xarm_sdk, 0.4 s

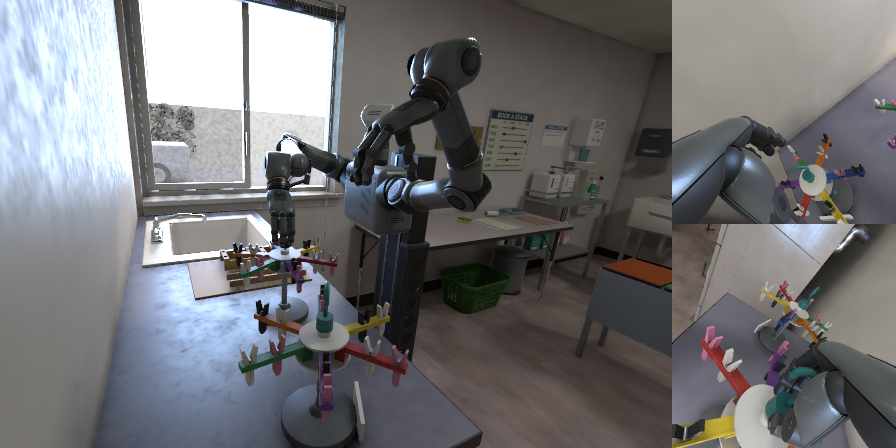R 511 266 232, 0 4 -100, 21 98 4, 20, tips 16 28 123, 25 65 125, 6 66 124, -14 59 121. L 440 606 459, 0 0 -100, -100 0 0, 96, tips 17 13 122, 29 -106 123, 6 -107 125, -18 -107 121. Base. Camera 781 1092 535, -44 -85 -28, -90 44 6
right.set_servo_cartesian([510.7, 266.2, 231.6, 177.8, -0.5, 167.7])
right.set_gripper_position(179)
right.move_thumb(16.5, 28.5, 122.8)
right.move_index(25.1, 64.5, 124.9)
right.move_middle(5.6, 65.8, 124.5)
right.move_ring(-13.6, 58.5, 121.3)
left.set_servo_cartesian([440.1, 606.3, 458.8, 179.9, -0.1, -89.8])
left.set_gripper_position(850)
left.move_thumb(16.9, 12.6, 122.0)
left.move_index(29.1, -106.0, 123.5)
left.move_middle(5.6, -106.9, 124.6)
left.move_ring(-18.0, -107.0, 121.0)
base.move(0.0, 0.0, 0.0)

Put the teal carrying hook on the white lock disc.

right.set_servo_cartesian([510.9, 266.6, 228.5, 177.8, 0.2, 167.7])
right.set_gripper_position(47)
right.move_thumb(19.7, 51.2, 115.1)
right.move_index(24.1, 48.4, 119.6)
right.move_middle(5.6, 58.4, 121.4)
right.move_ring(-13.7, 58.5, 121.3)
left.set_servo_cartesian([440.0, 606.2, 459.2, 179.9, -0.1, -89.8])
